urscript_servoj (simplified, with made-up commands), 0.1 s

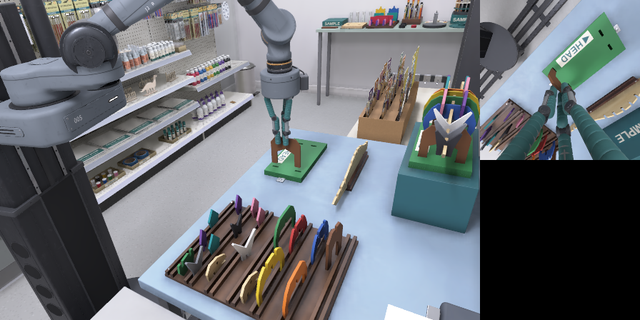R joints -7 -28 53 89 -10 43 36, 564 263 915, 1 1 -100, 23 97 2, 11. Torso joints 853. Base. Camera 742 -570 1342, -31 81 -49, 95 30 -9
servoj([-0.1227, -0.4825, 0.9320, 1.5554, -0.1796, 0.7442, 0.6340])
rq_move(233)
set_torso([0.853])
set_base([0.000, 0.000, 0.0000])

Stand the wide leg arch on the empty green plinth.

servoj([-0.1226, -0.4815, 0.9346, 1.5524, -0.1797, 0.7447, 0.6316])
rq_move(255)
